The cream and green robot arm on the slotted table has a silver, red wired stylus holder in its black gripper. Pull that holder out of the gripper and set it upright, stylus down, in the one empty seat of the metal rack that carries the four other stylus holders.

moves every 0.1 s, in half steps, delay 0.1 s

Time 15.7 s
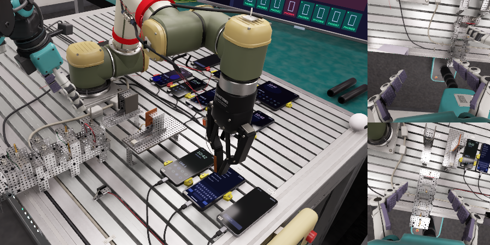C536 R439614423523595522568500427104e409500323 L389591437500600500588500452116e347483352

done
